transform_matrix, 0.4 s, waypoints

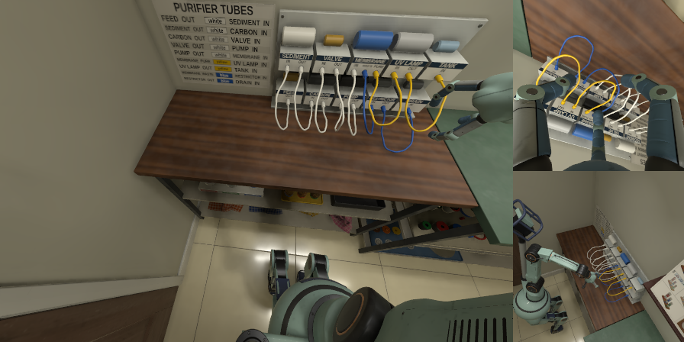R 411 -211 258, 45 0 -89, -1 100 0, 73, tips 0 -45 147, 38 22 147, -39 22 146. Base. Head 6 60. Camera 45 217 565, 49 5 -87, 10 -100 0
matrix: -0.892 -0.008 0.452 0.411 -0.007 1.000 0.005 -0.211 -0.452 0.001 -0.892 0.258; gripper: 0.073; thumb: 0.000 -0.045 0.147; index: 0.038 0.022 0.147; middle: -0.039 0.022 0.146
base: 0.000 0.000 0.000
head: 0.098 1.052

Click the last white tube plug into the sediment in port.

done
